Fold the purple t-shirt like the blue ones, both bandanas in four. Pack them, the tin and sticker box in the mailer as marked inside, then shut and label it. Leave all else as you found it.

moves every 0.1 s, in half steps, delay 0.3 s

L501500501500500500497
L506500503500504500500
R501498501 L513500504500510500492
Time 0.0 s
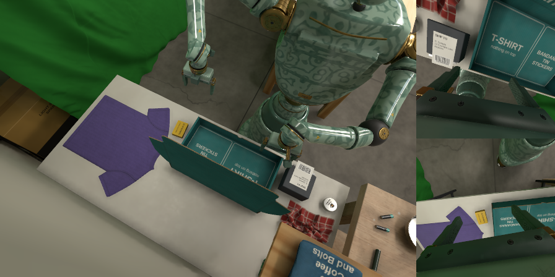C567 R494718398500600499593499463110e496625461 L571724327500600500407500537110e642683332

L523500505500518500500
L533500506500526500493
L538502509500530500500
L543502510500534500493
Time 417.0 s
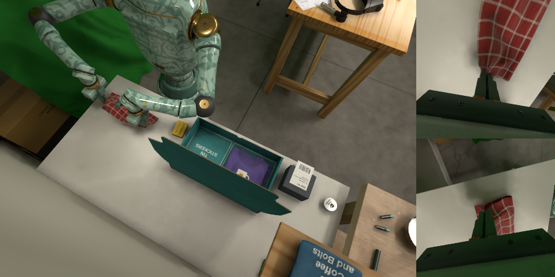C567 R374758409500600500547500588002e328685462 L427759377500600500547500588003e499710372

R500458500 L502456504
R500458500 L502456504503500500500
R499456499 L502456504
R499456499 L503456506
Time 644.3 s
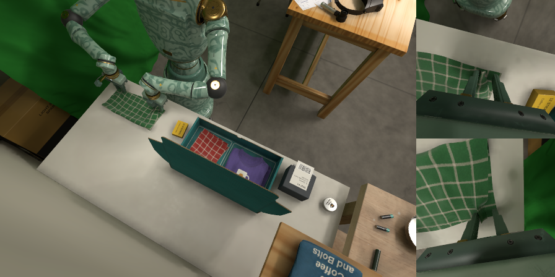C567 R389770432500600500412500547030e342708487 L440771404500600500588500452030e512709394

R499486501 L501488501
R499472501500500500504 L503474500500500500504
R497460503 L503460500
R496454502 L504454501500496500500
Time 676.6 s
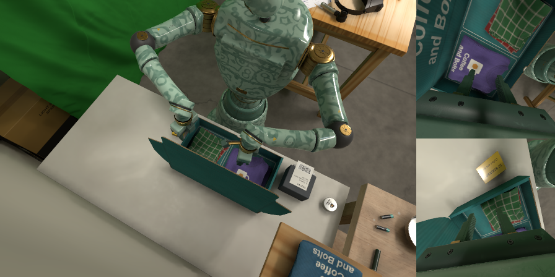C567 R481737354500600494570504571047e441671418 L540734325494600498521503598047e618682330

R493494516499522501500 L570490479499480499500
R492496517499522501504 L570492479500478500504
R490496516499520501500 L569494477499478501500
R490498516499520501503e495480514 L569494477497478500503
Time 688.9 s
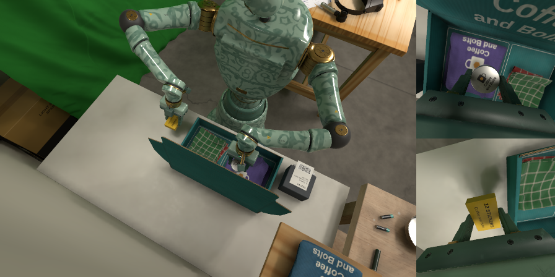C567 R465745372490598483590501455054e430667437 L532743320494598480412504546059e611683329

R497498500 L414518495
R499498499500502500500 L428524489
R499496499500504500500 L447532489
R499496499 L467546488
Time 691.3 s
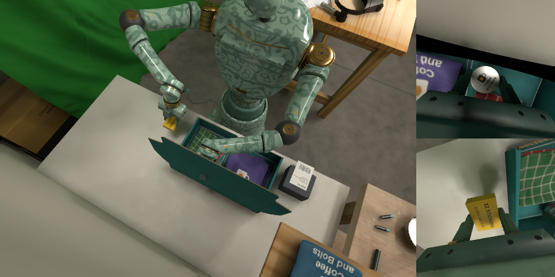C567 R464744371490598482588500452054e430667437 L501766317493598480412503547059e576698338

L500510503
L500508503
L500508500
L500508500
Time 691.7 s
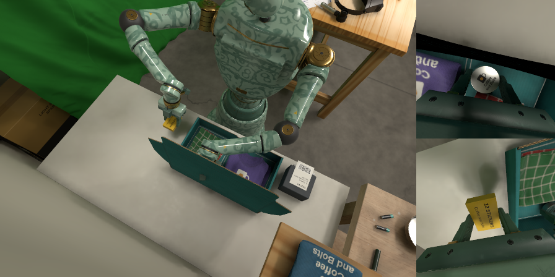C567 R464744371490598482588500452054e430667437 L501769317493598480412503547059e575700339

L501498501
hold
L500498500
hold
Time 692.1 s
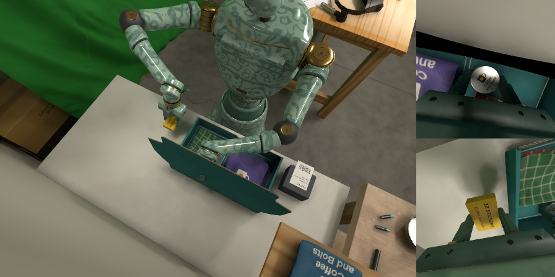C567 R464744371490598482588500452054e430667437 L501770317493598480412503547059e575701340

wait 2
L500498500500500500506
hold
L501498501500500500506
hold
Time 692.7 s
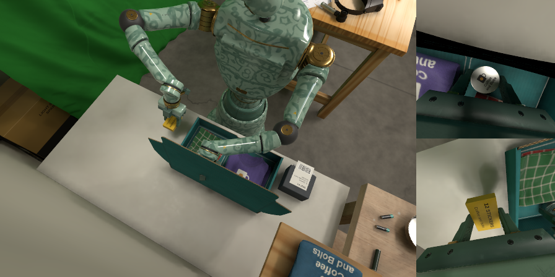C567 R464744371490598482588500452054e430667437 L501770317493598480412503547059e575701340

hold
hold
L501486501
L501468501
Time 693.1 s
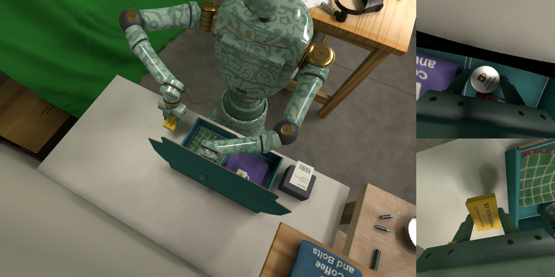C567 R464744371490598482588500452054e430667437 L501770317493598480412503547070e575701339

L502450504
R501498499 L504436507
R503498497 L514426511499504501500
R504498496 L524422512497510503500
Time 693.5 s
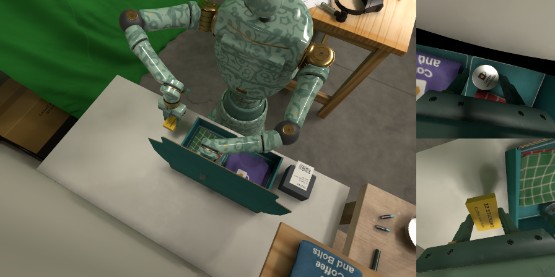C567 R464744371490598482588500452054e430667437 L501763318493598480412503547070e576698338

R507498493 L534426511497512503500
R507500490 L538434509497512503500
R507500487 L540446505496518499500
R507498487497498500500 L540456502493526496500
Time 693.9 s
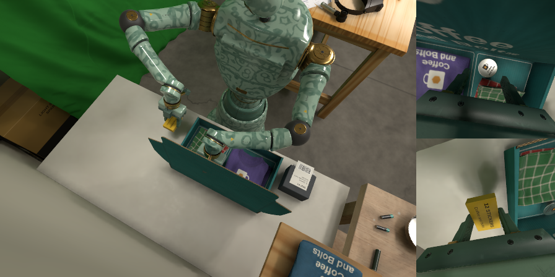C567 R464744369490598482588500452054e431666436 L506747320490597479415502552070e584689334

R508498486 L541462500491528495500
R511498483500500500500 L544464498490528493497
R514500480 L544468495490530493500
R512500478 L542472493491528495496
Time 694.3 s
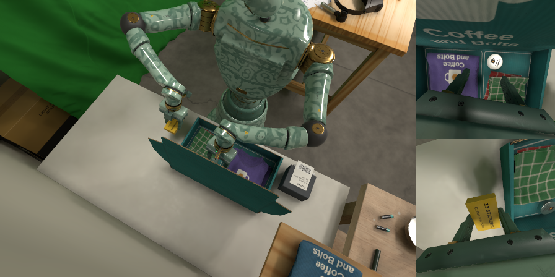C567 R466744366490598481588500453054e432667433 L514737320487596475425507566070e594683331

R512498478 L541472495491528495500
R514498477 L538472495491528495500
R514498474 L535470495491528495500
R516498471 L532470495490528493500
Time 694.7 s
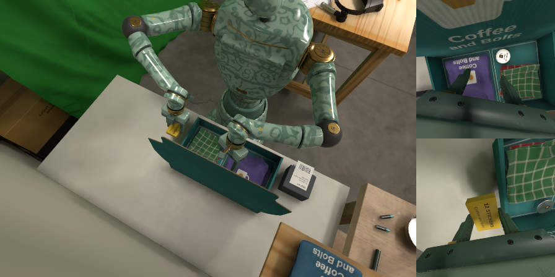C567 R468744362490598482588500453054e434667429 L523731319486595472440514579066e602681330

R518500470 L530472495490526493500
R518500467 L528472497491526492497
R520500464 L527472495490528490497
R520502461 L524472495488528492500
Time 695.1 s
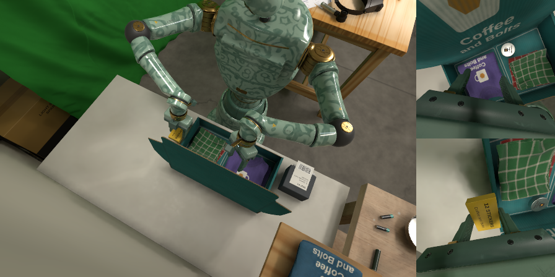C567 R472744356490598482588500453054e438667424 L530725318483593468459523588066e611679330

R520502461 L523472497490526493500
R522502460 L523472497490526493500
R519504460 L520472497488526492500
R517504461 L517474497488526492500
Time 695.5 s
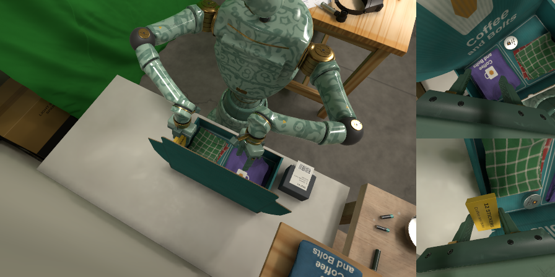C567 R476745348490598482588500453054e443668416 L536719317482592464480532593063e617677330

R516508463 L513474498490526490500
R515512461 L513474498490526490497
R513520460 L510474498488526492500
R512528464 L510474498488526492500
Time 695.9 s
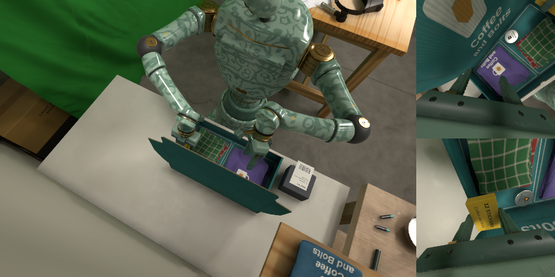C567 R480746339490598482588500453054e449670409 L540713316480590461501540592063e623675331

R505536474 L508476497490524490500
R501542484 L507478498491520492500
R500544492 L504482498491516495500
R501536496 L503488500494510497500
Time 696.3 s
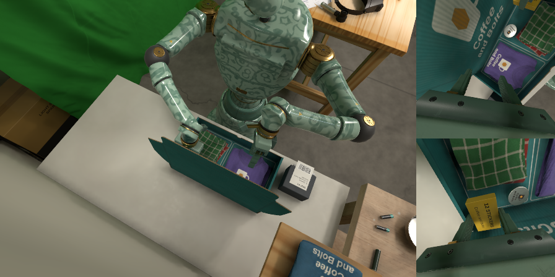C567 R483753330491598482588500453054e457677402 L542707315477588457524547585060e626674332

R501520499 L501494501497504497500
hold
R499498501 L500498500500500500500
hold
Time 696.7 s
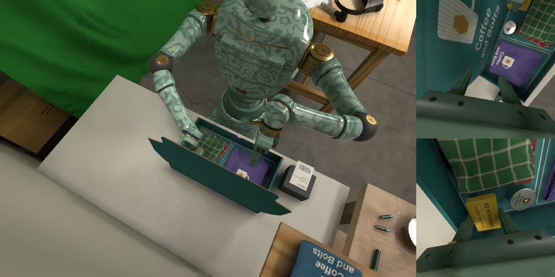C567 R483760328491598482588500453054e458682400 L543704315476586456533550580060e627673332

hold
hold
R500500500
R500504500
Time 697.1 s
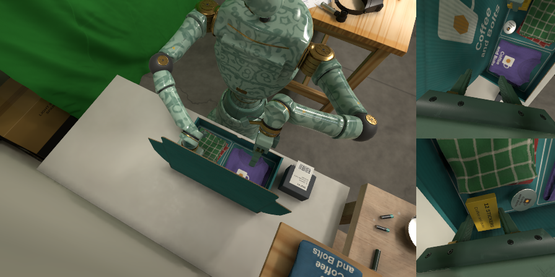C567 R483760328491598482588500453054e458683400 L543704315477586456533550580060e627673332

R499506499
R499508499
R499510499
R499510499
R500510500500500503500
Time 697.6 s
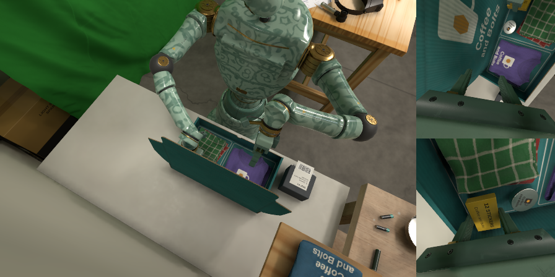C567 R482761328491598482588500453054e459684400 L543704315477586456533550580060e627673332

R500508500
R500508500
R501510501
R501510501
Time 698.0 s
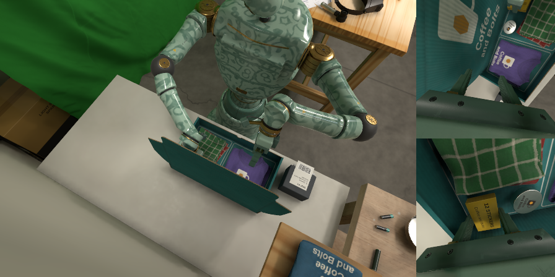C567 R482764328490598482588501453054e460685400 L543704315477586456533550580060e627673332

R501510501
R500510500
R500510500
R499508501
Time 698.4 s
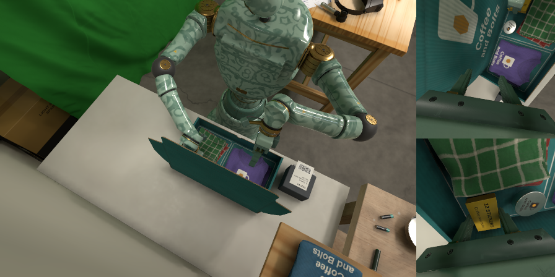C567 R482767328489598482588501453054e460687400 L543704315477586456533550580060e627673332

R500508503
R500508503
R501506501
R500498500
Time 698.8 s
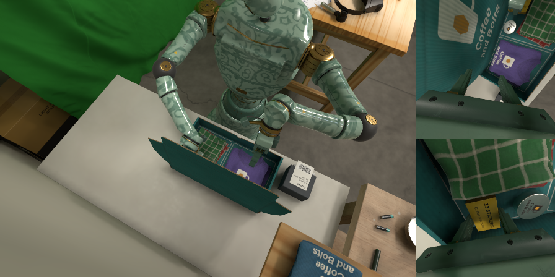C567 R482769328489598482588501453054e461689399 L543704315477586456533550580060e627673332

hold
hold
hold
hold
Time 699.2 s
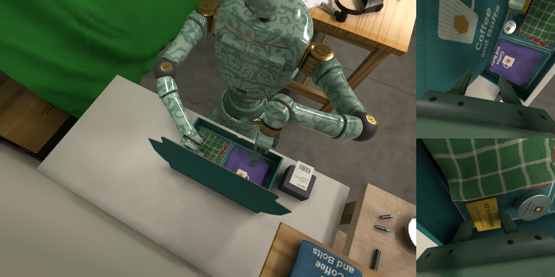C567 R482769327489598482588501453054e461689399 L543704315477586456533550580060e627673332

hold
R501500501500500500506
hold
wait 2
R500498500500500500506
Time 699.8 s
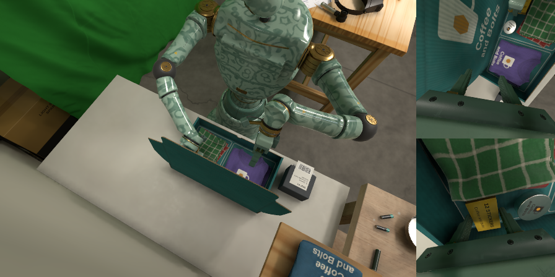C567 R482770327489598482588501453060e461689399 L543704315477586456533550580060e627673332

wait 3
R500496503 L501496501
R500486503e496504507 L500486503e502484504
R500470500e500502514 L500472503e503466508
R500456500497500500500e506494517 L502458504e503454511
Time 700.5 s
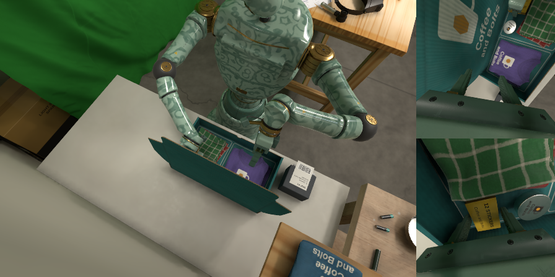C567 R482769327489598482588501453066e461689399 L543704315477586456533550580060e627673332

R500448503e508484518 L502446504499500501500e503448514
R500446503e510480515 L501444501e503446514
R500454500e514480511 L501454501e502452513
R500460500e516480510 L501462501e502458510
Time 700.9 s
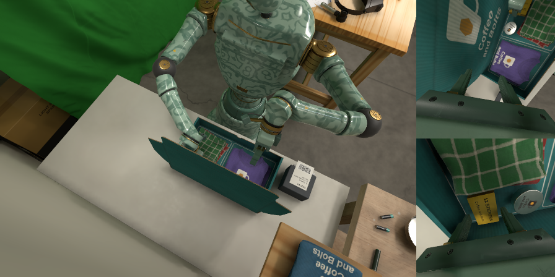C567 R482762327490598481588500453066e461687403 L543697315476586455533550580060e627663334

R501462501e517478508 L500462500e500458508
R501460501500500500500e519480509 L500458500e499456510
R500462503e521484509 L500460500e500456508
R501470501e524488509 L500470500e500462508
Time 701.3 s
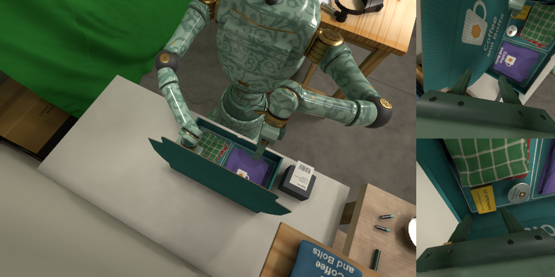C567 R482752327490598481588500453066e463684405 L543688315476586455533551580060e628656336

R500486500500500500500e521502507 L500486500501500499500e499478504
Re511510503
R500502500
R501498499500500500500
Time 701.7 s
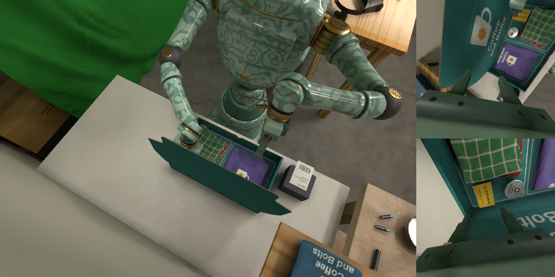C567 R482744328490598481588500453066e468680407 L543679315476586455533551580060e628646338

hold
hold
B500504500
B500515500
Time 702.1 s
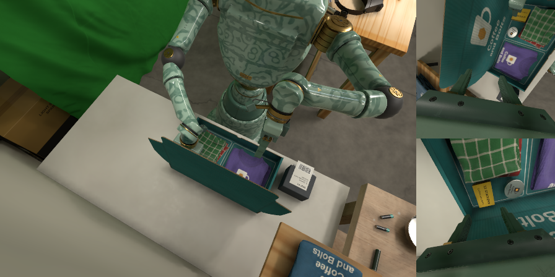C567 R482745327490598482588500453066e470681407 L543679314477587456533550580060e628645338

B500527501
L508500497 B500537501
B500540501
B500537501
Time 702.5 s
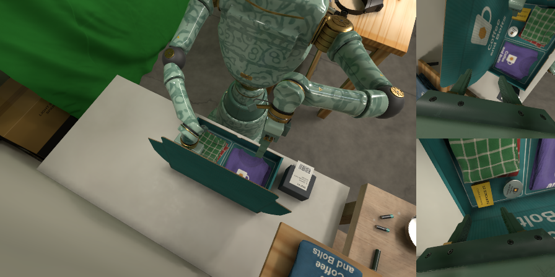C567 R485745326490598482588500453066e475681404 L546679313477587455533550580060e633645336

B500529501
B500517500
hold
hold
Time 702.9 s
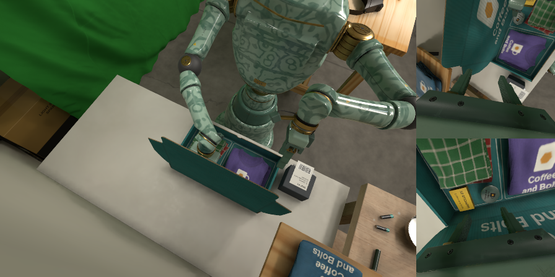C567 R500745318490598482588500453066e487681398 L561679305477587456533550580060e645645330

hold
hold
hold
hold
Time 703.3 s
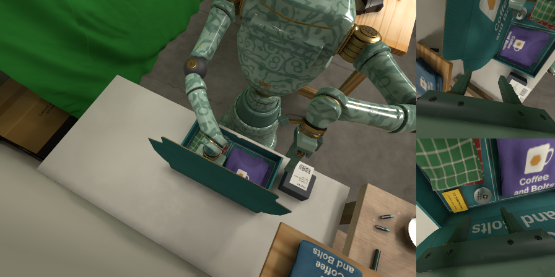C567 R503745316490598482588500453066e491681396 L564679303477587456533550580060e649645328

hold
R497490511497498503500 L496494502500502500503
R496478524493496504503 L493488499499502499507
R492466540487494507500 L486480500499504499500
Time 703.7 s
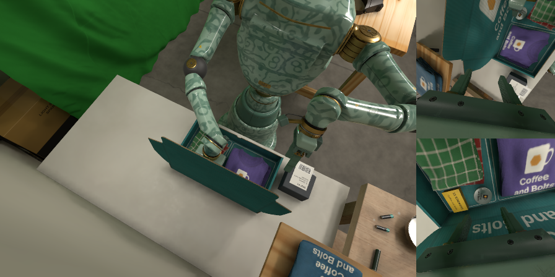C567 R503744316490598482588500453066e491681396 L564679303477587455533550580060e649645328

R487458551483490512500 L482478502500506497504
R480456553483486512500 L482478499500506497500
R471458550483484509503 L480482498499506499503
R463460548485480507500 L480486498
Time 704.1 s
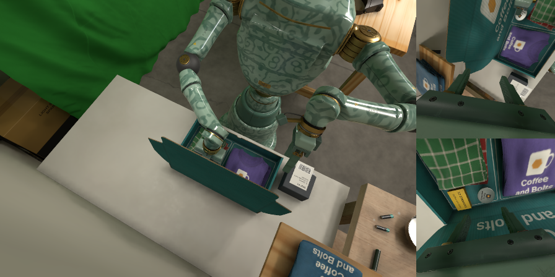C567 R502740321487596476589501455069e482681401 L562677303477586456535550579067e647644327

R454464548485476507500 L480488498499502499500
R447466549483474506500 L480488495
R445468549485474505503 L480490495499502499504
R446470545486474506500 L483490495
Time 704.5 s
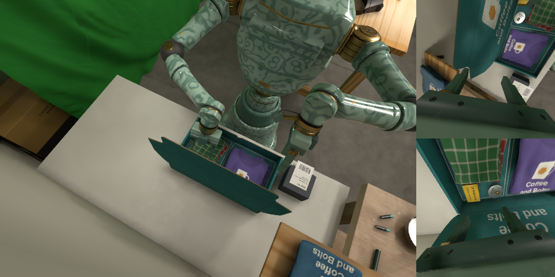C567 R496731332484591462594503467072e467678415 L558673302476587456538550578074e642642327

R447474541486474506500 L486492495
R451478534485474505500 L487494496500502500500
R457482528484474502500 L487494496
R462484522486474498500 L490496496
